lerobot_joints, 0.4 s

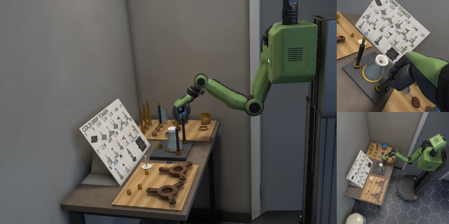R joints 15 -4 111 -89 -7, 535 -125 138, -1 0 -100, 99 11 -1, 5, tips 15 35 124, 24 56 125, 7 56 126, -10 41 58. Torso joints 702. Base. Camera 380 1593 780, 12 -94 -32, -99 -10 -8
{"j1.pos": 14.7, "j2.pos": -4.1, "j3.pos": 110.5, "j4.pos": -88.8, "j5.pos": -6.5, "grip.pos": 6, "thumb_x.pos": 15.0, "thumb_y.pos": 35.1, "thumb_z.pos": 124.2, "index_x.pos": 23.6, "index_y.pos": 55.7, "index_z.pos": 125.4, "middle_x.pos": 6.9, "middle_y.pos": 55.5, "middle_z.pos": 125.7, "ring_x.pos": -9.9, "ring_y.pos": 40.7, "ring_z.pos": 57.8, "t1.pos": 701.7, "forward.pos": 0.0, "left.pos": 0.0, "turn_left.pos": 0.0}

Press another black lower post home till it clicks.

{"j1.pos": 15.0, "j2.pos": -4.0, "j3.pos": 110.7, "j4.pos": -89.2, "j5.pos": -6.5, "grip.pos": 10, "thumb_x.pos": 14.8, "thumb_y.pos": 32.5, "thumb_z.pos": 124.4, "index_x.pos": 23.9, "index_y.pos": 58.7, "index_z.pos": 125.4, "middle_x.pos": 6.5, "middle_y.pos": 57.6, "middle_z.pos": 125.9, "ring_x.pos": -9.9, "ring_y.pos": 40.6, "ring_z.pos": 57.7, "t1.pos": 702.1, "forward.pos": 0.0, "left.pos": 0.0, "turn_left.pos": 0.0}
